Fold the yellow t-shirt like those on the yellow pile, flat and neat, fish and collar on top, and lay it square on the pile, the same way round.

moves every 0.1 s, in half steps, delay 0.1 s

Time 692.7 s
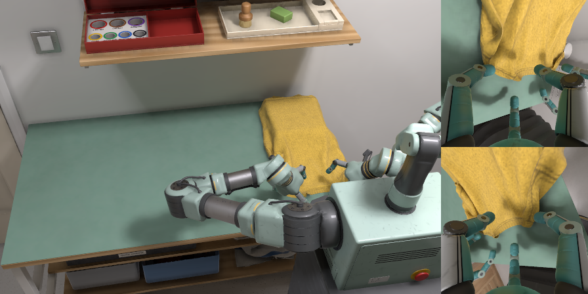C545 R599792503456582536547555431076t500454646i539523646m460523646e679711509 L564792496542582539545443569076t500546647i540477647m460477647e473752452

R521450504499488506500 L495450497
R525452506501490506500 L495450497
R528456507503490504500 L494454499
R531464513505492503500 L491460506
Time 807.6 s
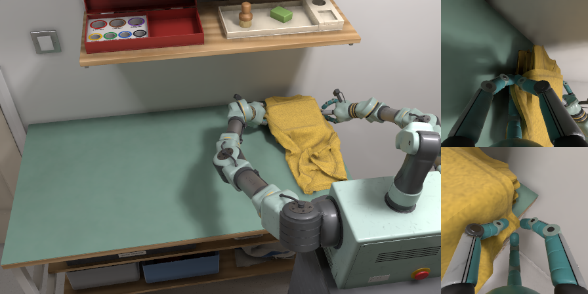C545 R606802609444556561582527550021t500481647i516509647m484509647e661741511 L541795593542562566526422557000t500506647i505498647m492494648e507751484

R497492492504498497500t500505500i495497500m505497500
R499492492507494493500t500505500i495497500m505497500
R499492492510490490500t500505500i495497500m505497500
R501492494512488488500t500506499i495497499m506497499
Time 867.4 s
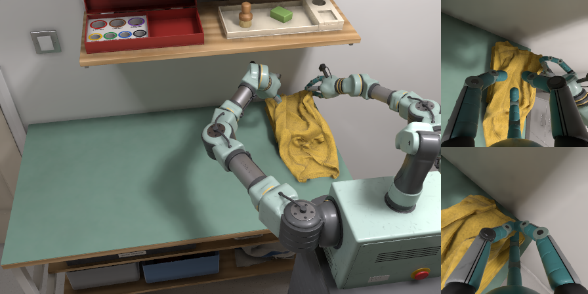C545 R588773611443552563581521555000t500493648i506502647m491505649e656728513 L548757583535572560543430557030t500523647i520489646m480488647e498727484

R482492493530482472500
R480494491528482473500
R482494491528482473500
R482496491526484475500
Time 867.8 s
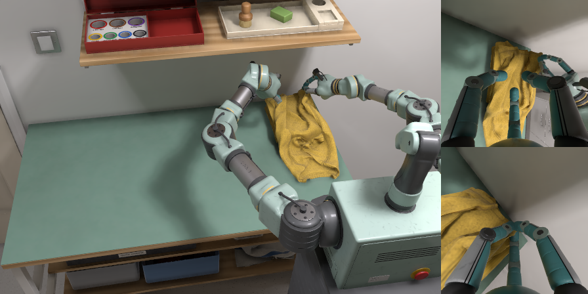C545 R585772611444551566575497566000t500493648i506502647m491505649e655727513 L548757583535572560543430557030t500523647i520489646m480488647e498727484

R484498491524484477500
R484500491522484478500
R484502493520486478500
R484506493519488480500
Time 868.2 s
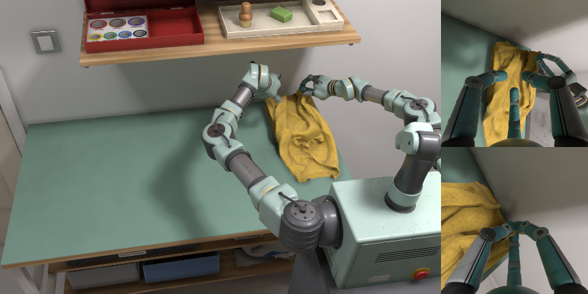C545 R582773611445549567567477571000t500493648i506502647m491504649e652726513 L548757583535572560543430557030t500523647i520489646m480488647e498727484

R484510491519488480500
R484510491517488483500
R484510491515490483500
R486510490514490485500
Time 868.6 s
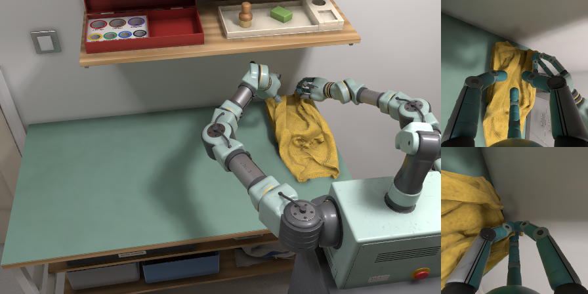C545 R578775611445548569558462572000t500494648i506502647m491504649e649727513 L548757583535572560543430557030t500523647i520489646m480488647e498727484

R486510488512492486500
R488510488512492488500
R488508490510494490500
R492508491508494490500
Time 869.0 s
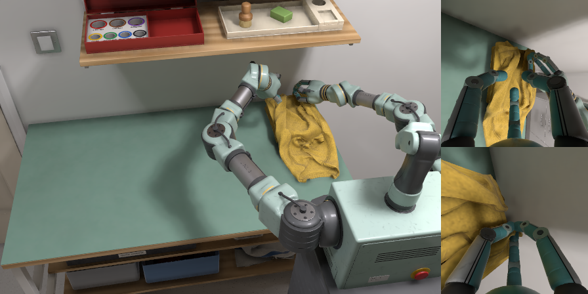C545 R576777610446548569550453572000t500494648i506502647m491504649e646729513 L548757583535572560543430557030t500523647i520489646m480488647e498727484

R492506491507496493500
hold
hold
hold
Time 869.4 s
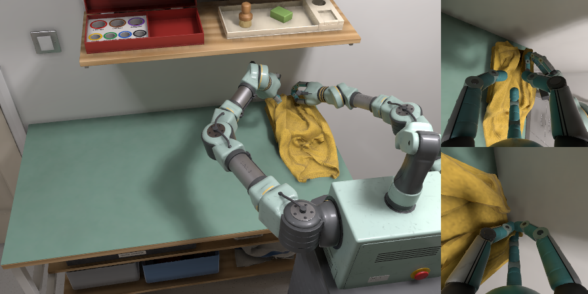C545 R574779611446547570547448572000t500494648i506502647m491504649e644731512 L548757583535572560543430557030t500523647i520489646m480488647e498727484

R502496489
hold
R502496489
hold
Rt500529480i469483472
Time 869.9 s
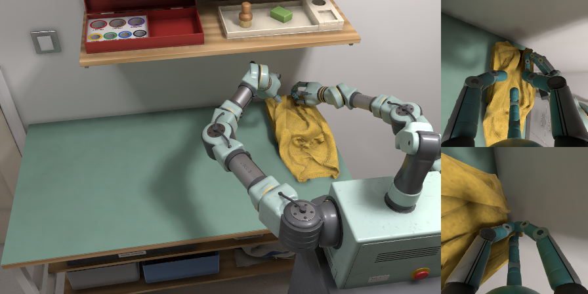C545 R574779611446547570547448572000t500494648i506502647m491504649e644731512 L548757583535572560543430557030t500523647i520489646m480488647e498727484

R498498490t500520486i477488481m528485478 L501496494
R494500489t500500496i496499494m509496492 L498496490
R490502488t500487499i510507499m494505497 L498496486
R488500488t500486499i512509501m492506498 L495496485
R488500488t500486500i513509502m490507499 L495494483498502500500
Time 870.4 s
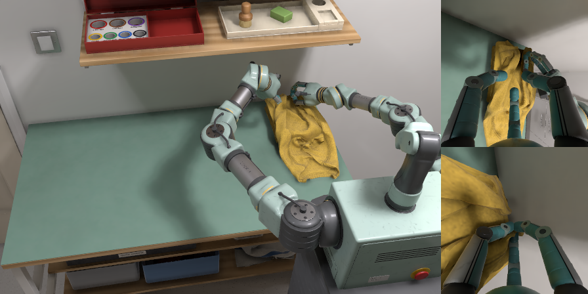C545 R573779610446547570547448572003t500490646i508503644m490505647e643731512 L548757582535572560543430557030t500523647i520489646m480488647e497727483

R488498488t500495500i506504501m495503501 L494494481
R488498488t500500501i501501500 L492494479
R488498488t500503499i496498499m503498499 L492494477500502502500
R486498488t500508497i490494496m510495496 L492494477
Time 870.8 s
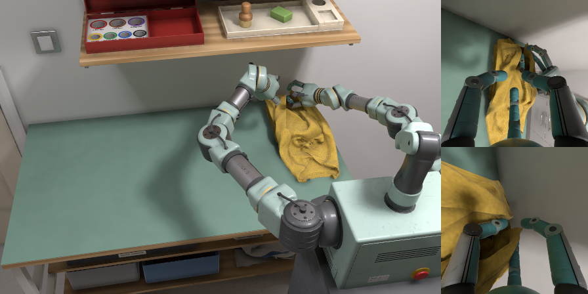C545 R571780610446547570547448572026t500478647i518511646m482510647e640732512 L546757580536572559544431557030t500523647i520489646m480488647e495726482

R486498490t500511495i486492493m514492493 L494494477
R488496490t500507498i491494496m509495496 L492494477
R492494489t500502500i498498500m502499500 L494494479498502500500
R496488489498500502500t500498502i501501502m499501502 L494494481
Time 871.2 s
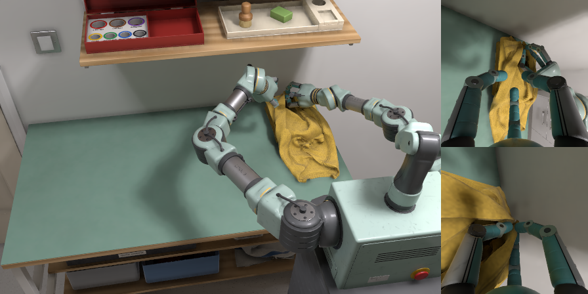C545 R568780610446547570547448572004t500488643i508504642m492504642e637733511 L545756576536572559545431557030t500523647i520489646m480488647e491726479

R496480489496502503500i502502502m498502502 L495494483
R498474488495504505500i502502502 L495494485
R498468486493506507500t500499501m498501502 L498496486
R499468486492506510500t500498501i502501501m498501501
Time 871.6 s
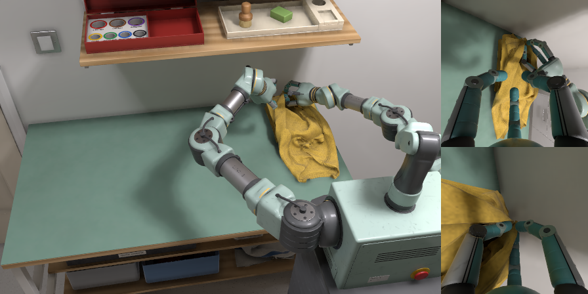C545 R566778610446548569548450572008t500486645i510505644m490506644e636732511 L543756573536573558545432557030t500523647i520489646m480488647e489726478

R504468487490506510500m498501501
R505474485488508510500i501501501 L502496498
R508474486488508510500i501501501
R509476484488510512500t500495501i506504501m494503501e511474502
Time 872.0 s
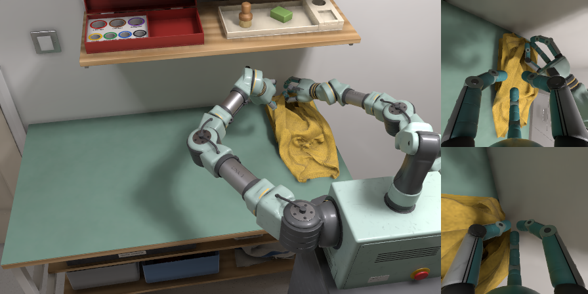C545 R566774609446549568553457573012t500485646i511506645m488507645e638727512 L543756572536573558545432557030t500523647i520489646m480488647e488726477

R513474483486510515500e513468504
R517474481484512515500e519466503 L502496498500500502500
R520474478482512515500t500499500e523470504
R522476478481514518500e525472504
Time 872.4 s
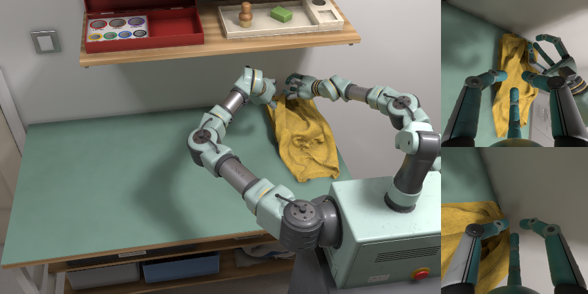C545 R567770607446550568561468572023t500480647i516510646m483510646e640721512 L543756572536573558545432557030t500523647i520489646m480488647e488726477

R524476477479514518500 L504498497
R524476477479514520500
R526478477479516518500
R526480475477516520500
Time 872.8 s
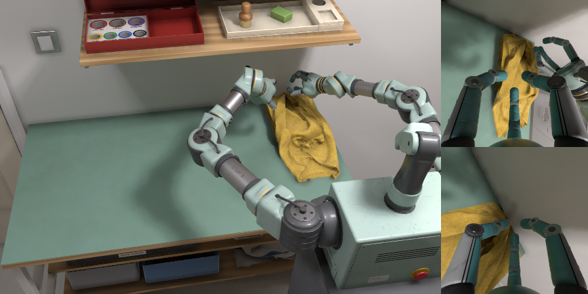C545 R571766605446553566569483570024t500480647i517510646m482510647e645715513 L543756572536573558546432557030t500523647i520489646m480488647e489726477

R526478475477516520500
R528480477477516520500
R526482477477518518500
R526484477477518518500
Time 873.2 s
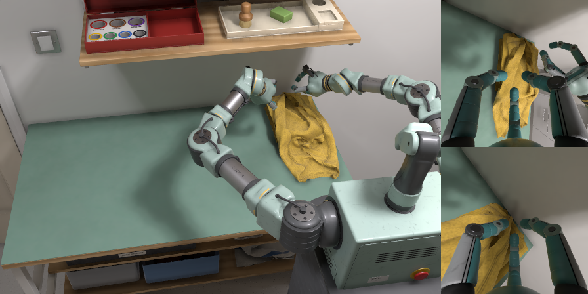C545 R575763602446555564577501564024t500480647i517510646m482510647e651709512 L543756572536573558546432557030t500523647i520489646m480488647e489726477

R524486475479518518500
R524486477479516518500
R520488478478516516500
R520490478478516516500
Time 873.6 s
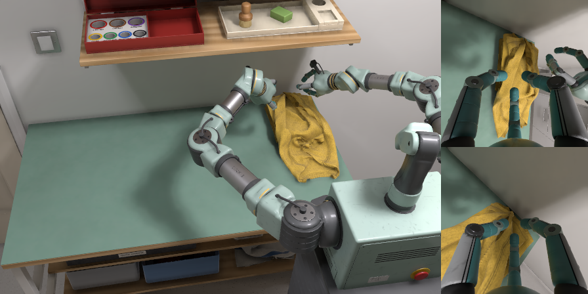C545 R579761599447557562582518554024t500480647i517510646m482510647e656705512 L543756572536573558546432557030t500523647i520489646m480488647e489726477

R520490478478516516500
R520492478478518516500
R520490478478518516500
R520490478480518516500
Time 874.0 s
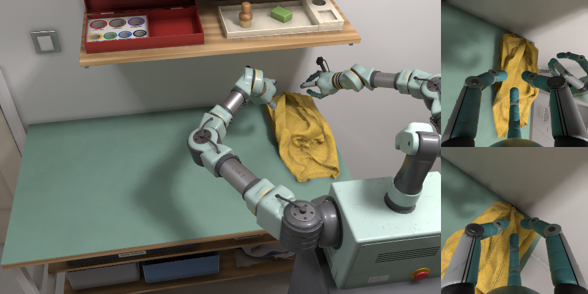C545 R583760596447560560584533543024t500480647i517510646m482510647e660702511 L543756572536573558546432557030t500523647i520489646m480488647e489726477

R520492478480518516500
R520492478478518516500
R521492480478518516500
R518492478478518516500
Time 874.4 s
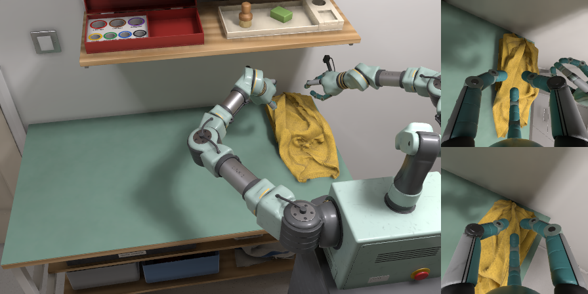C545 R586759593447562558585545528024t500480647i517510646m482510647e663699510 L543756572536573558546432557030t500523647i520489646m480488647e489726477

R520492478478518516500
R520492478478518514500
R520492478478518514500
R518492478478520514500
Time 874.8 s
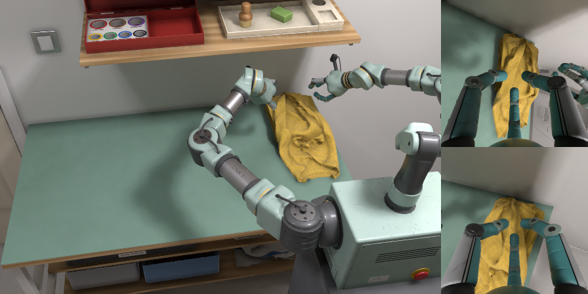C545 R589758590447565555582556513024t500480647i517510646m482510647e667697509 L543756572536573558546432557030t500523647i520489646m480488647e489726477

R520494478478520516500
R520494478478520514500
R520494478476520514500
R520494478476520514500
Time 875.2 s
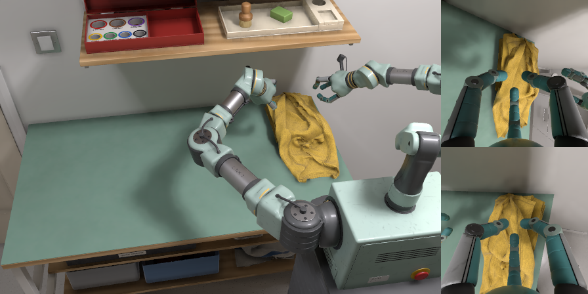C545 R592758587448567553577564495024t500480647i517510646m482510647e671695508 L543756572536573558546432557030t500523647i520489646m480488647e489726477

R518494478478520514500
R518496476478520514500
R518496478478520512500
R513498483485514509500
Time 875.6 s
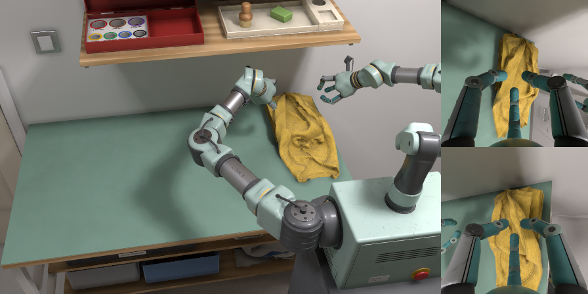C545 R596757584448570550570568477024t500480647i517510646m482510647e674694506 L543756572536573558546432557030t500523647i520489646m480488647e489726477

R506496491493508505500
hold
hold
R501498496
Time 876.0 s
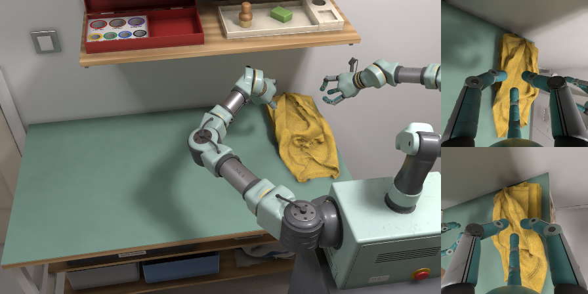C545 R597757582449571548565569468024t500480647i517510646m482510647e675693506 L543756572535573558546432557030t500523647i520489646m480488647e489726477

hold
R501498496
hold
hold
R500498498
R498500500
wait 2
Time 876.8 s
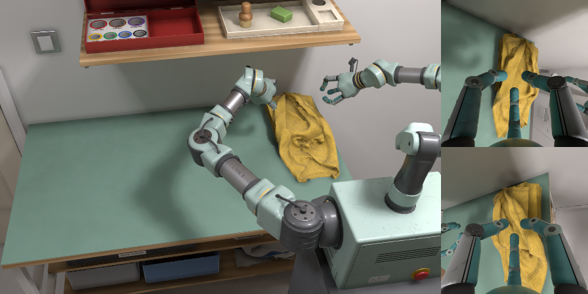C545 R597757582448571548565569468024t500480647i517510646m482510647e675693506 L543756572535573558546432557030t500523647i520489646m480488647e489726477

hold
hold
R502498489500500498500t500492500i507504500m493504500 L504498489500502500500t500508500i507496500m493497500
R505500481498498498500t500487500i511506500m489507500 L507500482t500510500i508495500m491495500
R505502471 L512504474498504500500
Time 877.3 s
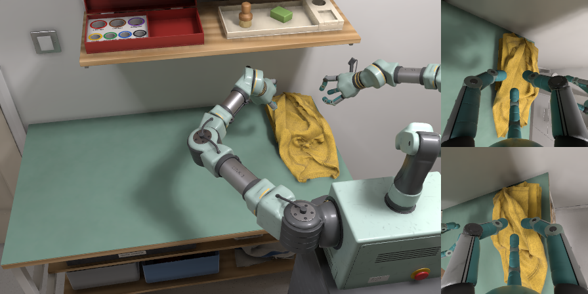C545 R597758582449571548565569468032t500476647i520512646m479512646e675693506 L543756572536573558546432557037t500527647i523487646m477487647e489726477

R506504464496498499500 L515506469496504503500
R505506459495498497500 L518508462496504503500i502499500
R506508456495498497500e512500498 L519508460496504503500
R506510452495496497500 L519512456496504503500
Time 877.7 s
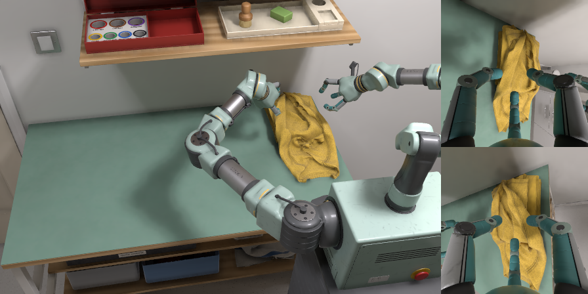C545 R598759576449573546567567467049t500467647i528516646m472517647e677691505 L546757567536574556548433557050t500533647i528484646m471483647e487726476

R505512450493496497500e520510498 L520514454494506503500
R507514446493496497500e522512498 L523516449494506503500
R506516444493496495500e522510496 L523516447494506503500
R508518442493496495500e522510496 L525518445494506503500
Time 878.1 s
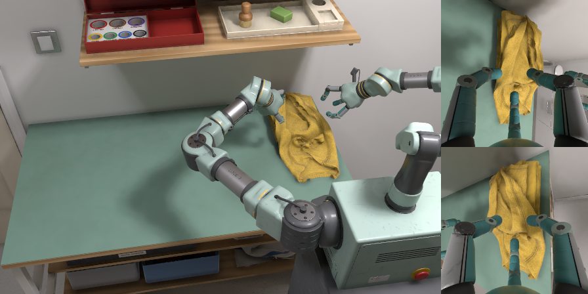C545 R599761568449575542568565466050t500467647i528516646m471517647e681690503 L549760559537576553551436557050t500533647i529484646m471483647e485727474

R507518440493496495500e522516498 L524520443494506503500
R507518440493496497500e522516498 L526522442492508503500
R507522438493494497500e518508497 L524522443492508503500
R507522438493494497500 L524524443492508501500
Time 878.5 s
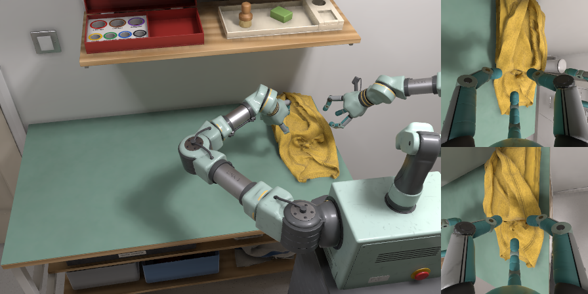C545 R600765558450578538571562466050t500467647i528516646m471517647e685692502 L553764549537579549554439557050t500533647i529484646m471483647e482728471

R507524438493494495500 L524524443494506501500
R507524438493496495500e514516499 L526526442494506501500
R507526440493496495500e518526501 L527526444494508503500
R508526442491496497500 L525528447494508503500
